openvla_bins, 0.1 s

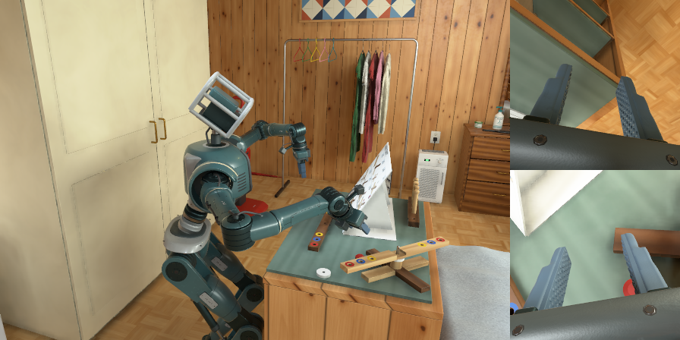R 342 189 1294, 56 49 67, 66 23 -72, 50. L 220 15 1824, 15 93 35, -12 -33 94, 44. Base. Camera 1544, -1 -95 -31

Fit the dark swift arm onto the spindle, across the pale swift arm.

120 126 145 128 117 124 117 128 128 128 128 128 128 103 128 128 128
